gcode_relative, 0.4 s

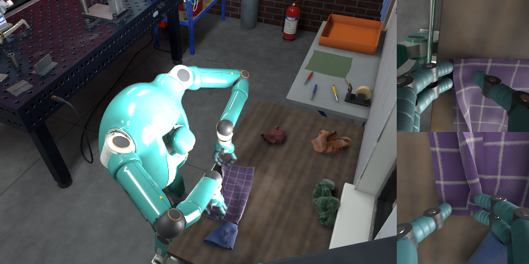R 330 -108 803, 1 0 -100, 99 12 1, 28, tips 0 -23 145, 12 22 147, -12 22 147. L 267 176 804, 0 0 -100, 99 12 0, 25, tips 0 22 145, 12 -20 147, -12 -21 147. Base. Camera 658 -836 2078, -33 63 -70, 91 42 -4

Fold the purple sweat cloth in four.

T1 G91 G1 X-4.6 Y0.2 Z10.2 A0.0 B0.0 C0.0 S39.3
T1 M100 (thumb) 0.0 -3.8 0.0
T1 M100 (index) 0.0 5.2 -0.3
T1 M100 (middle) 0.0 4.7 0.0
T2 G91 G1 X-2.8 Y-0.3 Z9.5 A0.0 B0.0 C0.0 S35.7
T2 M100 (thumb) 0.0 4.9 0.2
T2 M100 (index) 0.0 -5.0 0.0
T2 M100 (middle) 0.0 -5.9 0.3
